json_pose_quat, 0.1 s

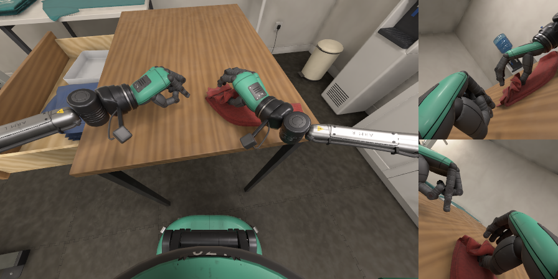R 528 -46 879, 63 43 -65, 53 37 76, 30, tips 15 24 124, 21 69 125, 4 69 125, -12 70 121, -27 72 109. L 500 69 891, 41 -58 -70, -42 57 -71, 0, tips 21 -44 81, 17 -48 125, 6 -44 74, -10 -40 66, -22 -39 60. Base. Head 0 46. Camera 177 0 1185, 51 0 -86, 0 -100 0
{"right": {"position": [0.528, -0.046, 0.879], "rotation": [0.196, 0.422, 0.803, 0.373], "gripper": 0.030, "thumb": [0.015, 0.024, 0.124], "index": [0.021, 0.069, 0.125], "middle": [0.004, 0.069, 0.125], "ring": [-0.012, 0.070, 0.121], "little": [-0.027, 0.072, 0.109]}, "left": {"position": [0.500, 0.069, 0.891], "rotation": [0.113, -0.284, 0.878, -0.369], "gripper": 0.000, "thumb": [0.021, -0.044, 0.081], "index": [0.017, -0.048, 0.125], "middle": [0.006, -0.044, 0.074], "ring": [-0.010, -0.040, 0.066], "little": [-0.022, -0.039, 0.060]}, "base": [0.000, 0.000, 0.000], "head": [0.001, 0.801]}

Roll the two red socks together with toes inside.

{"right": {"thumb": [0.015, 0.024, 0.125], "index": [0.021, 0.070, 0.125], "middle": [0.004, 0.070, 0.125]}, "left": {"index": [0.018, -0.048, 0.125], "middle": [0.006, -0.043, 0.075], "ring": [-0.010, -0.040, 0.067], "little": [-0.022, -0.038, 0.060]}, "head": [0.001, 0.799]}
